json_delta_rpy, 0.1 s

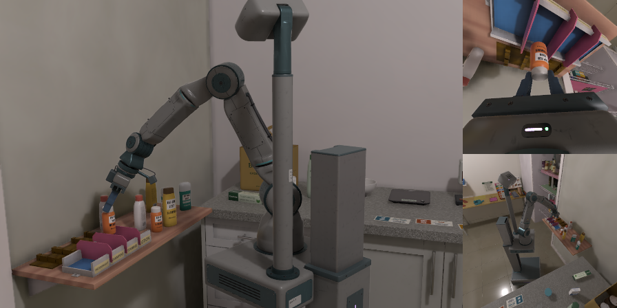R 492 338 1078, 30 40 -87, -80 60 0, 32. Base. Camera -866 1088 1501, 71 -68 -17, -69 -72 -2

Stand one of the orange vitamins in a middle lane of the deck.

{"arm": {"position": {"x": -1.1, "y": -0.3, "z": -2.4}, "grip": 0.22}}
